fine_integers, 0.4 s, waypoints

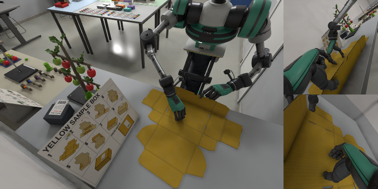R 562 -7 797, 1 0 -100, 46 89 1, 51, tips 15 13 124, 21 79 125, 4 79 125, -12 81 121, -28 83 109. L 440 114 867, 39 -42 -82, -56 60 -57, 45, tips 14 -6 121, 15 -88 122, 6 -43 75, -10 -41 66, -21 -39 60. Base. Camera 1040 57 1497, -56 -35 -75, -48 88 -6
56218,-658,79706,7439,30443,86,5127,1498,1271,12390,2090,7896,12514,410,7898,12505,-1247,8055,12131,-2774,8266,10931,44016,11450,86702,-10366,26070,-8170,4471,1418,-586,12150,1529,-8792,12201,629,-4323,7452,-995,-4055,6637,-2125,-3919,5992,0,0,0

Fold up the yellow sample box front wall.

56130,-779,78494,7438,30510,-15,5250,1499,1362,12439,2092,8144,12554,412,8171,12544,-1243,8062,12127,-2775,8270,10928,51145,10929,85935,-10926,26334,-7127,4444,1399,-592,12150,1531,-8794,12199,629,-4338,7430,-1003,-4058,6640,-2123,-3913,6025,23,-4,-2
